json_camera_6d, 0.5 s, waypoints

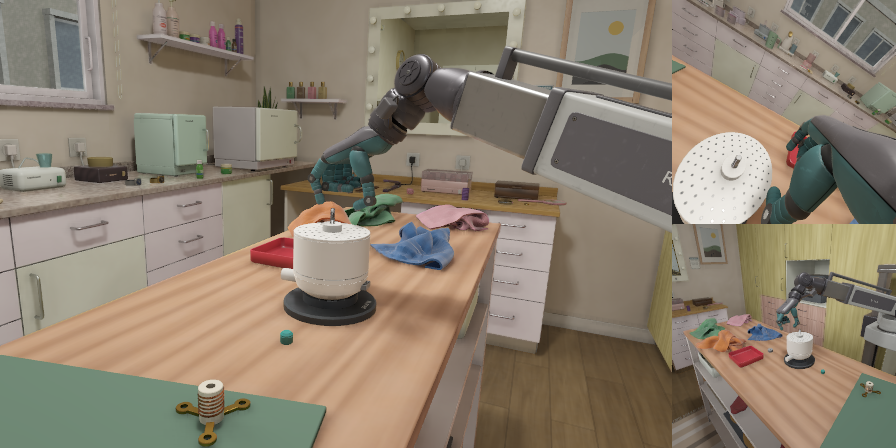R 4 -30 751, -13 99 10, -86 -16 49, 33, tips 16 12 111, 15 83 112, 6 36 87, -9 31 78, -18 32 70. Base. Camera 284, 3 -98 -22
{"arm": {"position": [0.004, -0.030, 0.751], "rotation": [-0.503, 0.027, -0.864, -0.855, -0.160, 0.493], "gripper": 0.033, "thumb": [0.016, 0.012, 0.111], "index": [0.015, 0.083, 0.112], "middle": [0.006, 0.036, 0.087], "ring": [-0.009, 0.031, 0.078], "little": [-0.018, 0.032, 0.070]}, "base": [0.000, 0.000, 0.000]}

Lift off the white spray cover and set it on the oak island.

{"arm": {"position": [-0.005, -0.018, 0.691], "rotation": [-0.625, -0.105, -0.773, -0.754, -0.172, 0.633], "gripper": 0.021, "thumb": [0.016, 0.019, 0.107], "index": [0.016, 0.076, 0.106], "middle": [0.006, 0.036, 0.086], "ring": [-0.009, 0.031, 0.076], "little": [-0.018, 0.032, 0.071]}, "base": [0.000, 0.000, 0.000]}
